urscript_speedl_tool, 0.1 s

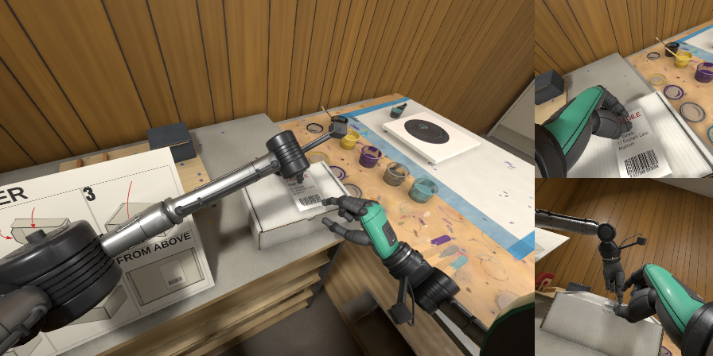R 138 404 292, -72 38 58, -12 -89 44, 16, tips 15 25 125, 15 68 125, 6 43 74, -10 40 66, -21 40 59. L 87 421 419, 36 92 13, 34 -1 -94, 1, tips 14 -35 125, 16 -59 126, 6 -44 74, -10 -40 66, -21 -39 60. Base. Head -13 40. Camera 517, 2 72 70, 100 -2 0

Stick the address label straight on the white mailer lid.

speedl(in_tool([0.001, -0.061, 0.003, 0.05, -0.65, -0.20]), a=5) # right
rq_move(230) # right
set_thumb([0.001, 0.024, 0.000]) # right
set_index([0.001, -0.024, 0.000]) # right
set_middle([0.000, 0.000, 0.000]) # right
set_ring([0.000, 0.000, 0.000]) # right
set_little([0.000, 0.000, 0.000]) # right
speedl(in_tool([0.000, 0.000, 0.000, 0.00, 0.00, 0.00]), a=5) # left
rq_move(244) # left
set_thumb([0.000, 0.000, 0.000]) # left
set_index([0.000, 0.010, 0.000]) # left
set_middle([0.000, 0.000, 0.000]) # left
set_ring([0.000, 0.000, 0.000]) # left
set_little([0.000, 0.000, 0.000]) # left
set_base([0.000, 0.000, 0.00])
set_head([0.00, 0.00])
